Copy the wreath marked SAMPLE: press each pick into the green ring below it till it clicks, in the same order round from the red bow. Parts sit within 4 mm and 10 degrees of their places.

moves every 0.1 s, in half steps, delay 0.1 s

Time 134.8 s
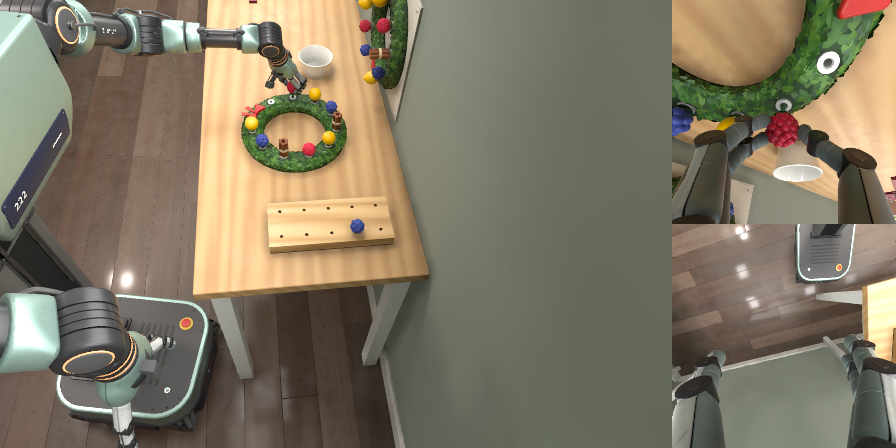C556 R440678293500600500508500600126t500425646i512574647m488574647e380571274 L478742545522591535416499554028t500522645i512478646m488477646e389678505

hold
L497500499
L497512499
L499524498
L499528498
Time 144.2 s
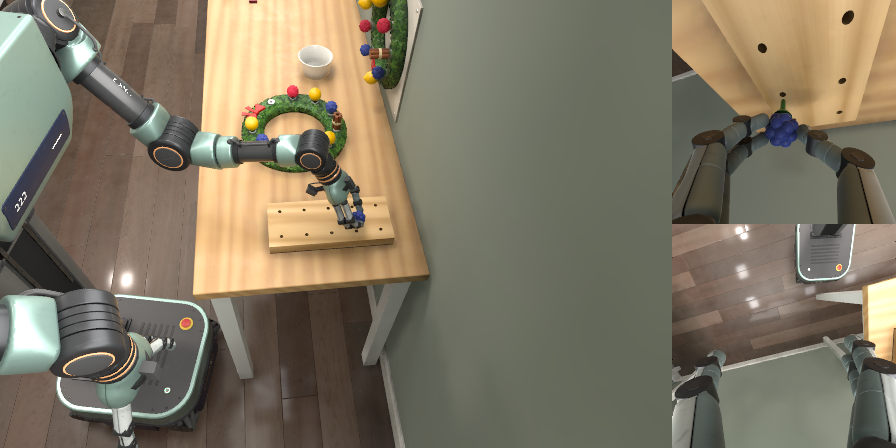C556 R440678293500600500508500600126t500425646i512574647m488574647e380571273 L527737418550586488523500597028t500521645i512476646m488476646e418696433

hold
hold
hold
L498482501
L498464504
L494440510500496500500
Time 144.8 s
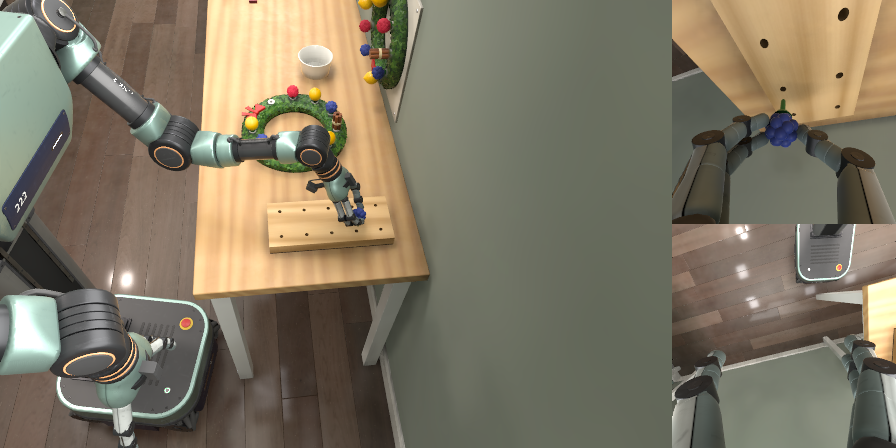C556 R440678293500600500508500600126t500425646i512574647m488574647e380571273 L527734418550586488523500597028t500521645i512476646m488476646e418696433

L487430521500492500500
L474438547500482500500
L458458572500472500500
L452478582498464501500
L451488588498460501500
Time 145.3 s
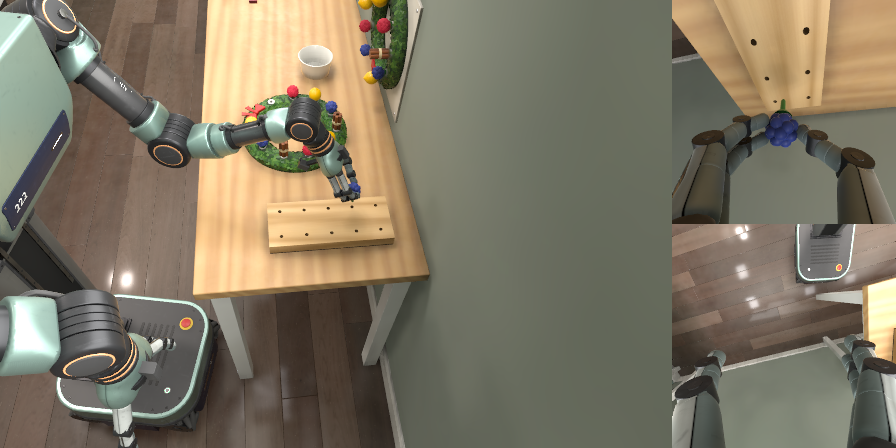C556 R440678292500600500508500600126t500425646i512574647m488574647e380571273 L519720432552586498504500600028t500521645i512476646m488476646e415699439

L453494584500460500500
L453496584501460502500
L454496581501460502500
L452498582500460500500
L454498581500462500500
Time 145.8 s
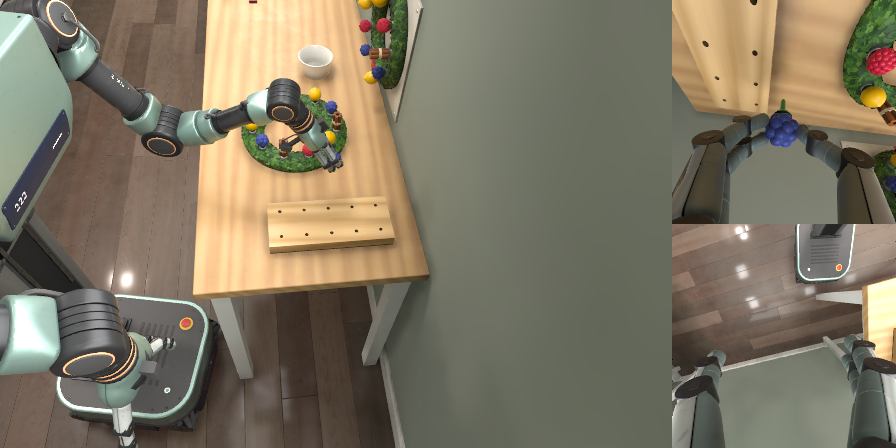C556 R440678293500600500508500600126t500425646i512574647m488574647e380571273 L508719451549586515471500596028t500521645i512476646m488476646e408702449

L455498583500462500500
L453500584500460500500
L453502584500460500500
L453502584501460502500
L454502581501460502500
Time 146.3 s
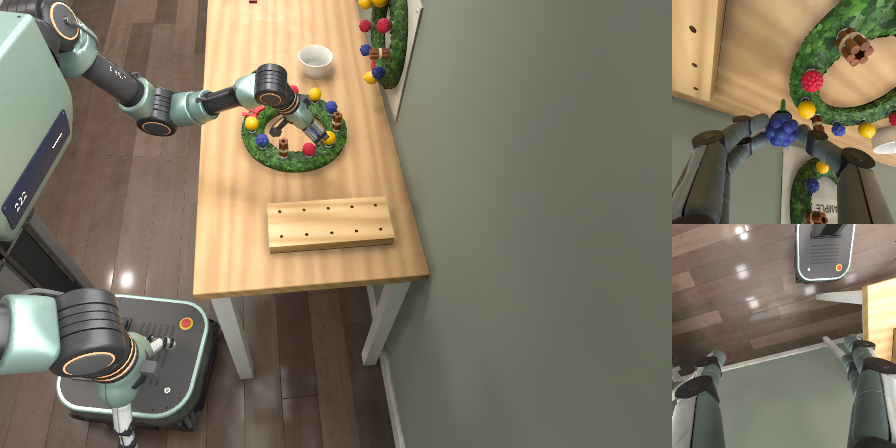C556 R440678293500600500508500600126t500425646i512574647m488574647e380571273 L495720476540586532437500578028t500521645i512476646m488476646e400702468

L454502581500460500500
L453502584500460500500
L453504584500460500500
L455506583501460502500
L455506583501460502500
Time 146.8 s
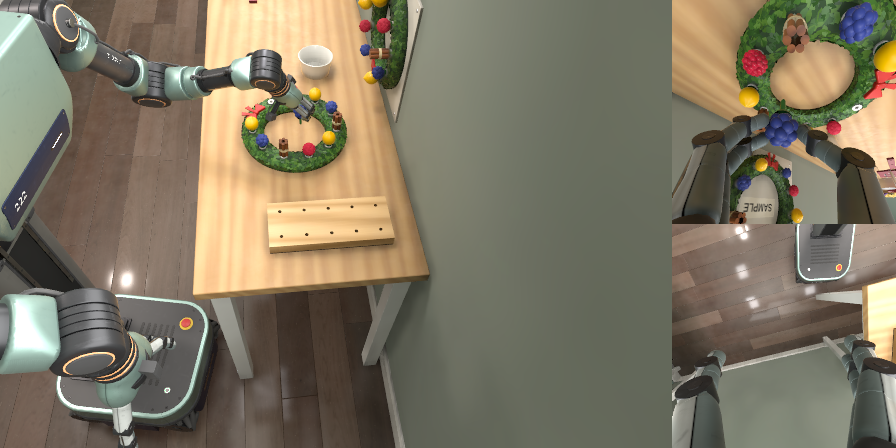C556 R440678293500600500508500600126t500425646i512574647m488574647e380571273 L485721495528586543416500553028t500521645i512476646m488476646e395697482

L455504583500460500500
L453506587500462500500
L451508588500464500500
L454508581500474500500
L458506572500484500500
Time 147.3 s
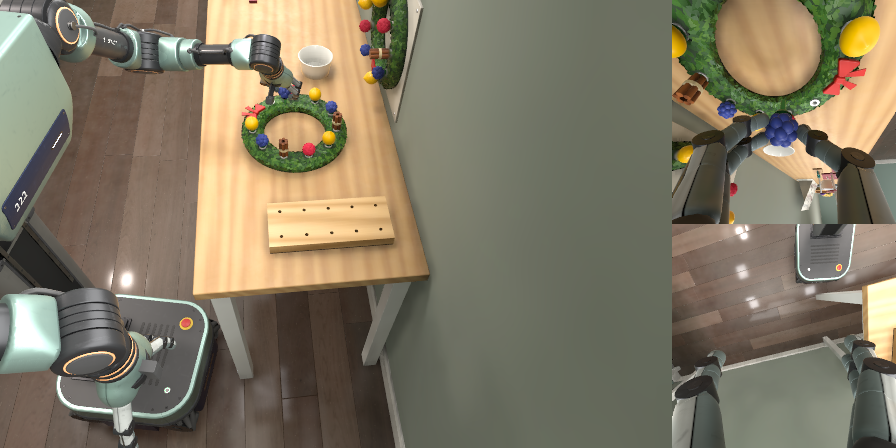C556 R440678293500600500508500600126t500425646i512574647m488574647e380571273 L472724520511586550402500521028t500521645i512476646m488476646e387682501

L468504553500492500500
L480502534500496500500
L490500515
L496498505t500472487i500524491
hold
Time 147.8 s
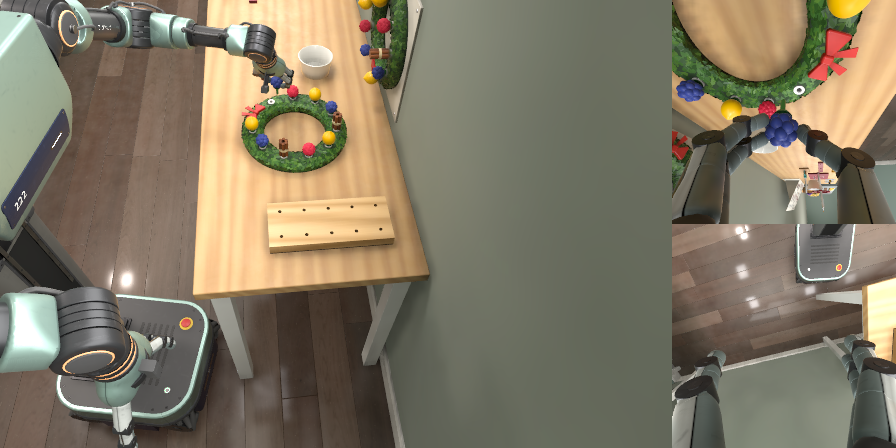C556 R440678293500600500508500600126t500425646i512574647m488574647e380571274 L467725528508586551401500517028t500521645i512476646m488476646e383674508

hold
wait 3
L496498498
hold
hold
L497496499
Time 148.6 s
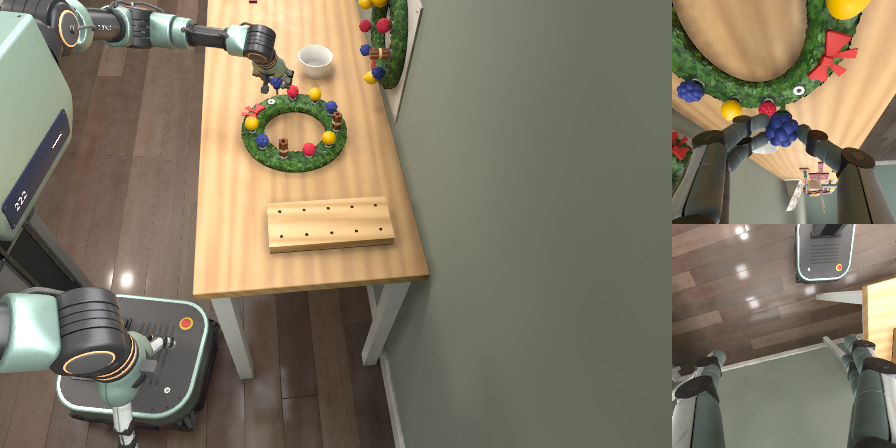C556 R440678293500600500508500600126t500425646i512574647m488574647e380571274 L467725528508586551401500517028t500521645i512476646m488476646e383674508

hold
hold
L497498499
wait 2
L487506514497500499500
L478518531
L470530545495500499500
L471540546493500499500
L478546533
